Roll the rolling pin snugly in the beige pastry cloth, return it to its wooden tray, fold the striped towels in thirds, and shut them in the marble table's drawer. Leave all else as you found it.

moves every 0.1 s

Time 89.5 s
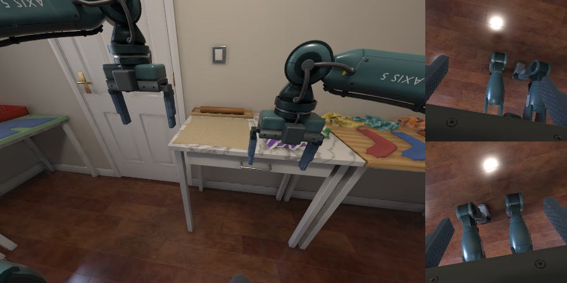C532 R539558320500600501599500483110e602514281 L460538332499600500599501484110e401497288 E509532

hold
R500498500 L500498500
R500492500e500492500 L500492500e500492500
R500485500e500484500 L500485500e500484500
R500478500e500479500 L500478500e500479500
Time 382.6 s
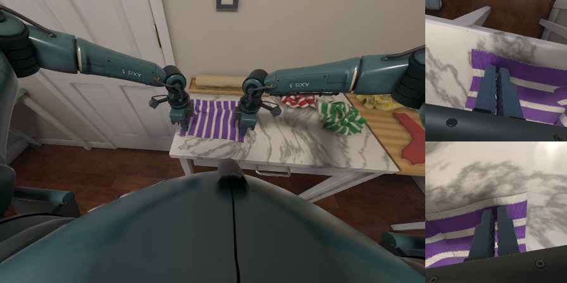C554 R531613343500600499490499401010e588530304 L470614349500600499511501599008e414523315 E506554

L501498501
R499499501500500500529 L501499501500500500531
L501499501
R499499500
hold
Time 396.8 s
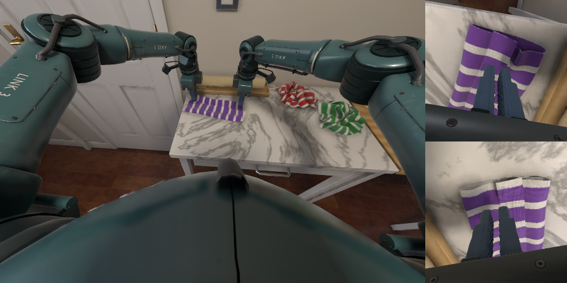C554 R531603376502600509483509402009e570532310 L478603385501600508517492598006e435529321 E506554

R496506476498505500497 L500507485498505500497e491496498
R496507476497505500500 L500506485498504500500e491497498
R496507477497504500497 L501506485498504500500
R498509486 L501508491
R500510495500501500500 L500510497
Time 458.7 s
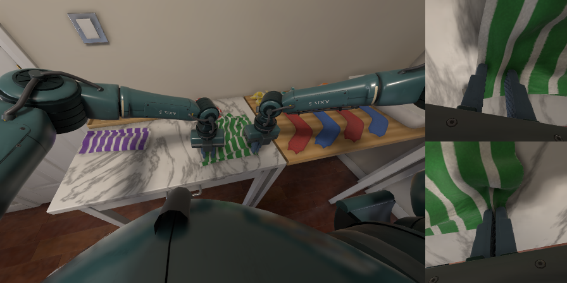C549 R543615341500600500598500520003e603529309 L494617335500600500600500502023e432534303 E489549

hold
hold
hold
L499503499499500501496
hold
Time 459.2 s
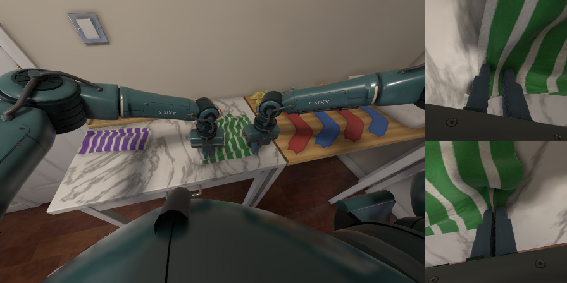C549 R543615341500600500598500520003e603529309 L494617335500600500600500502015e432534303 E489549

hold
hold
L499503499500500500496
hold
hold
hold
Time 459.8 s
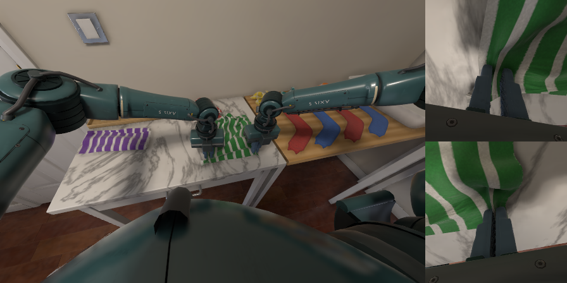C549 R543615341499600500598501520003e603529309 L494617335501600500600499502012e432534303 E489549

L498503500500500501496
hold
L498504499499500501497
hold
L498504499
hold
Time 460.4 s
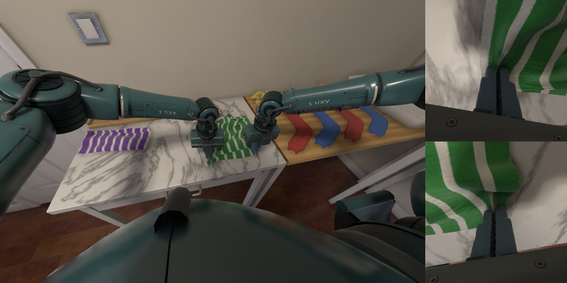C549 R542615341499600500598501520003e603529309 L494617335501600500600499502003e432534303 E489549

L498504499500500501497
hold
hold
L497494496499498501504
L496484492499495501500
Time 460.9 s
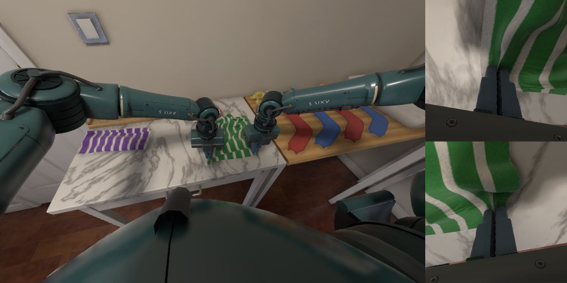C549 R542615340499600500598501520003e603529309 L494616334500600500600500503002e432533303 E489549

R501500500500500499500 L497476491500494500500
L499474490499494500500
R501500501 L500474490494494500500
L501474489490494500500
L502473489488494500500
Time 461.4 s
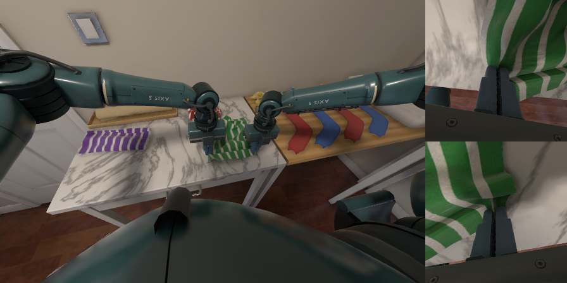C549 R542615340499600500598501520003e603528309 L495604329502600494599499514002e429527302 E489549

L503474489488495500500
L501483492492497500500
R504502501500501498504
L496497498498500501500
L496498498
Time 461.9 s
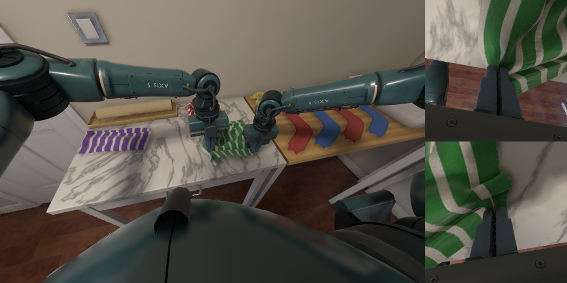C549 R541615340499600500598502521004e603528309 L497597327505599484598499520002e429526302 E489549

hold
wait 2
L496500499
L496505499
L496511500500501502500
L496514500501501502500e502503501
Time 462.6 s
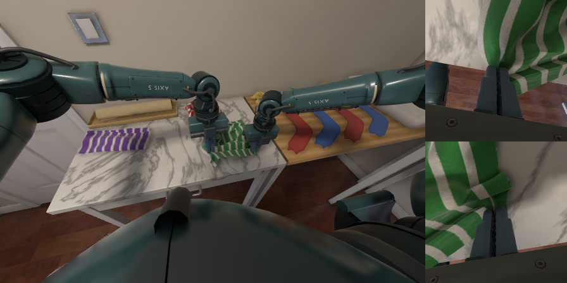C549 R542615340499600500598501521003e603528309 L496599327504599484598499520002e429527302 E489549

L496515501e501501500
L496516501501500501500e501505501
L496515502501500501500
L496513505502500502500
L497511509503500502500
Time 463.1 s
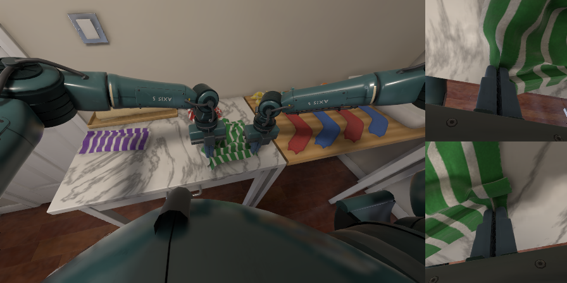C549 R542616340500600500598501520003e602529309 L495607328503599487598499520002e430530302 E489549

L498510511504500501500
L498510511504500501500
L498510511504500501500
L499509512504500501500
L499509512504500501500
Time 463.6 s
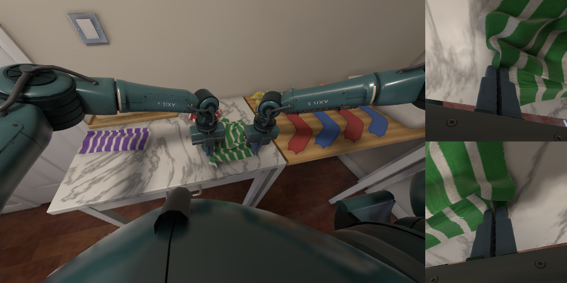C549 R543616341500600500598500520003e602529309 L495612334502600494598500519002e432533303 E489549

L499509511504500501500
L499510512504500501500
L500509511503500501510
L500506507502500501507
hold
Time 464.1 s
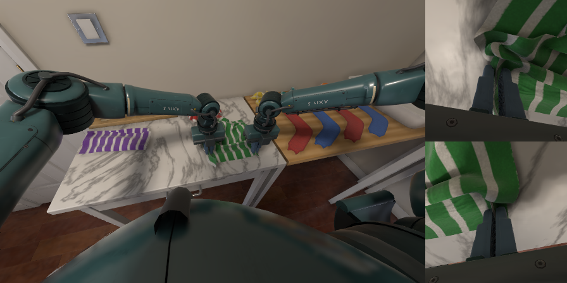C549 R543616341500600500598500520003e602529309 L495617339500600499598500519008e435535303 E489549

L500500500
L500500500500500500509
hold
L500500500
hold
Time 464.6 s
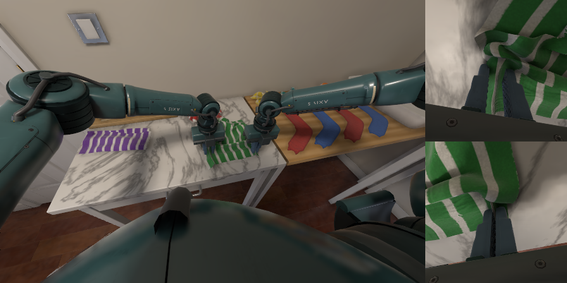C549 R543616341500600500598500520003e602529309 L495617340500600500598500519018e435535303 E489549

L500500500500500500509
hold
hold
hold
L500500500500500500509
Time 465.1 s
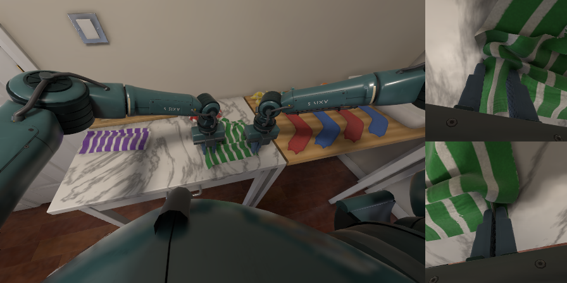C549 R543616341500600500598500520003e602529309 L495617340500600500598500519027e435535303 E489549

hold
hold
hold
L500499500500500500497
L500493498
L500487497
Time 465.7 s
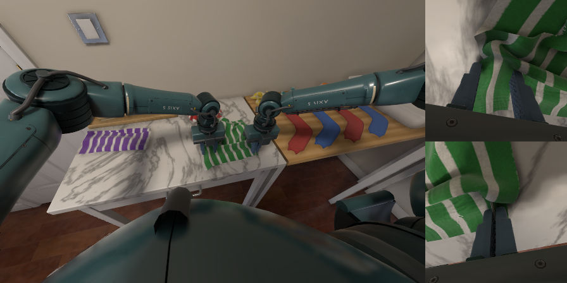C549 R543616341500600500598500520003e602529309 L495615339500600500598500519036e435534303 E489549

L499484496500500500508
L500484495
L500488491
L500493487
L500495485
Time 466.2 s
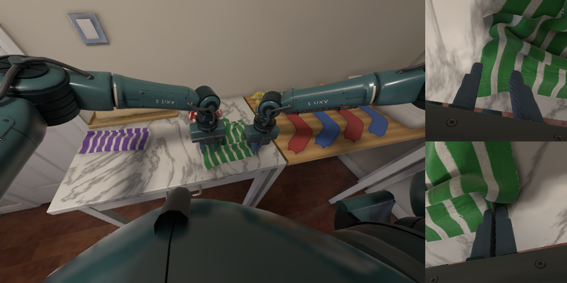C549 R543616341500600500598500520003e602529309 L494609334500600500598500519034e432529303 E489549

L501496485
L501497490
hold
L500500500
hold
L500501499500499500500
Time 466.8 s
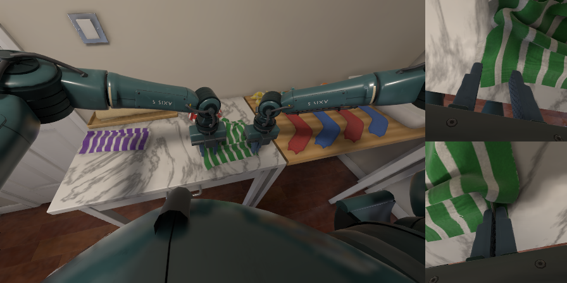C549 R543616341500600500598500520003e602529309 L495608331500600500598500519034e430528302 E489549

L501504496500496500500
L501507492500493500500
L502508490500492500500
L502508490500491500500e502498500
L502509490500491500500
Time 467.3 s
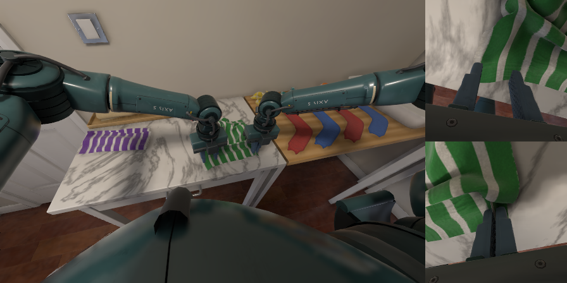C549 R543616341500600500598500520003e602528309 L496611327500600500595500532034e431528302 E489549

L502508490500492500500
L501508493499495500500
L501508497
L500508499
L500508499
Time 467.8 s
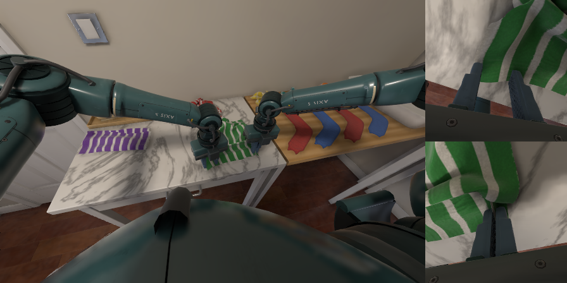C549 R543616341500600500598500520003e602528309 L496616324500600500592500538034e431529303 E489549

L500508499
L500508500
L500505500
hold
hold
L500503500500500500496
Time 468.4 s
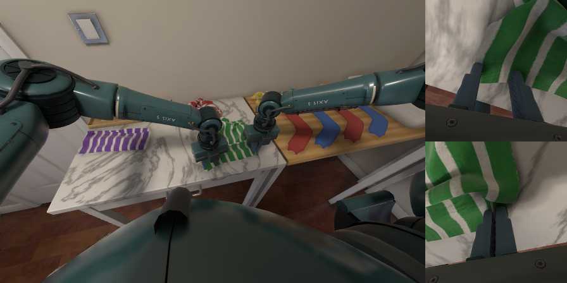C549 R543616341500600500598500520003e602529309 L496618324500600500592501538034e432531303 E489549

hold
hold
hold
L500503500500500500496
hold
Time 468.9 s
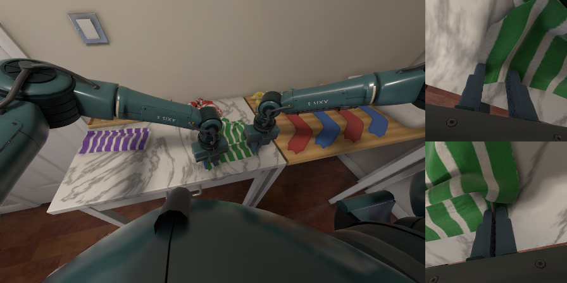C549 R543616341500600500598500520003e602529309 L496618324499600500592501538026e432531303 E489549

hold
hold
L499503500500500499496
hold
hold
hold
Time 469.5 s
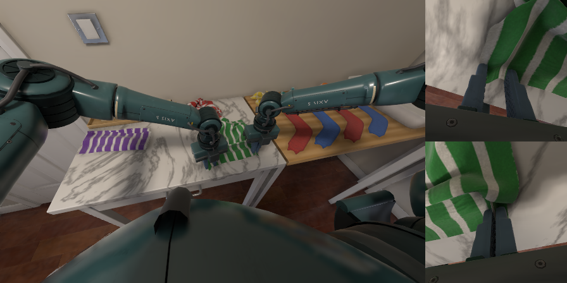C549 R543616341500600500598500520003e602529309 L496618324500600500592500538022e432531303 E489549

L500503500500500500496
hold
hold
hold
L500503500500500500496
hold
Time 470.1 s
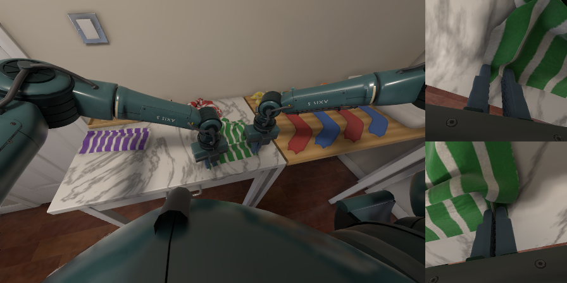C549 R543616341500600500598500520003e602529309 L496618324500600500592500538015e432531303 E489549

hold
hold
L500503500499500500497
L500503500499500500497
hold
hold
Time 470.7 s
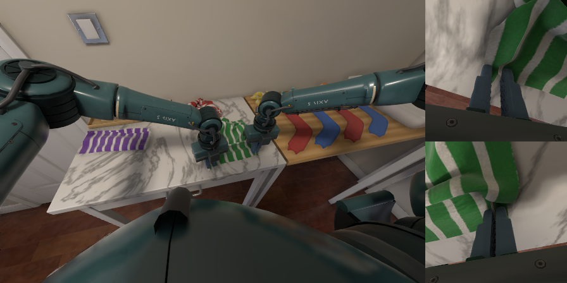C549 R543616341500600500598500520003e602529309 L496618324500600500592500538012e432531303 E489549

L499503499500500500496
hold
L499503500500500500497
hold
hold
hold
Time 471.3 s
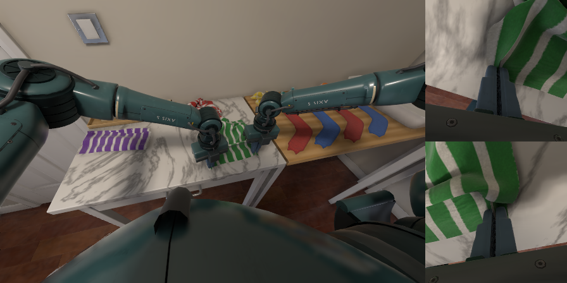C549 R542616341500600500598500520003e602529309 L496618324500600500592500538002e432531303 E489549

L499503500500500500497
hold
hold
R498490500502499501500 L497490503501502501504
R496480500503498501500 L494478507502505501500
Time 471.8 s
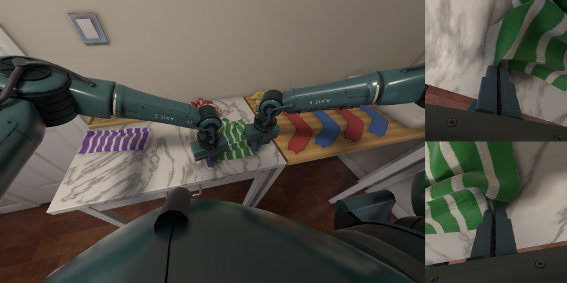C549 R542613340499600502598500521003e603528308 L496615325500600502593500536002e431530302 E489549

R494473500503498501500 L494469508503506501500
R493472500503498500500 L493467507503506501500
R492469499e499485497 L491466506503505501500
R491467498501500500500e499484497 L490465505502504501500
R489464498501501500500e497484498 L488463504501504501500
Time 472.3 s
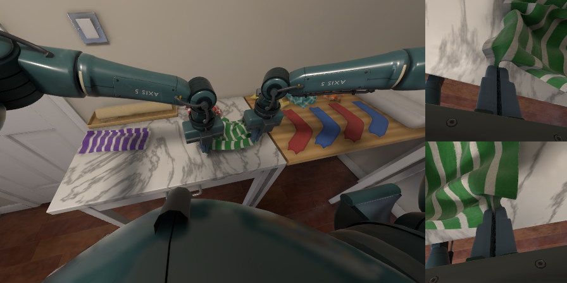C549 R538596340499600506597500523003e604521306 L491597328499600506596499527002e426520300 E489549

R489463499501501500500e497484498 L488462503501504501500
R489463499501501500500e496484498 L487462503501504501500
R488463499501501500500e494484499 L487463502501503501500
R488463498501502500500e493483499 L487463501501503500500
R488463497e493483498 L487464500501503500500
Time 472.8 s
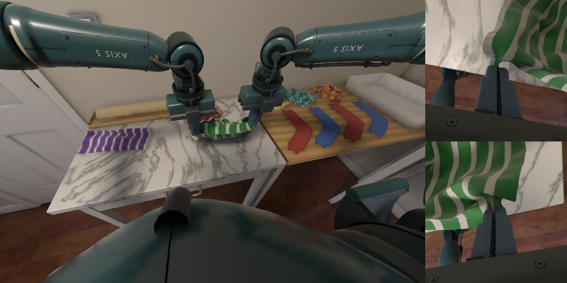C549 R532576339498600508598500520003e601513306 L484577329499600508598500521002e419510294 E489549

R487464496501500500500 L486464498501502501500
R486466495502500500500 L486465496501501501500e488482486
R485467493 L485466494e487482485
R485468492501500500500 L485467493501500500500e486484485
R485468492501500500500 L485468492502500501500
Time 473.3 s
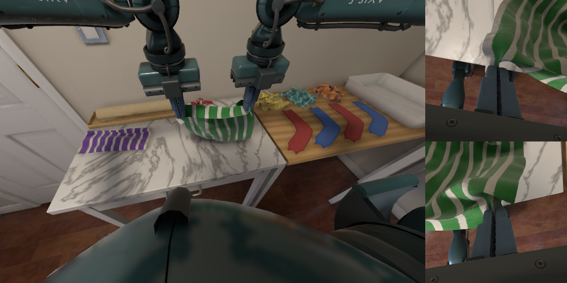C549 R524558336498599510598500520003e596504305 L477558327498599510598500520002e412501287 E489549

R485467492502500501500 L484468492
R485468492 L485468492501500501500
R485468492501500500500 L485467493501500500500
R485467492501500500500e485481495 L485467492502500500500
R485467490502500500500 L484468490
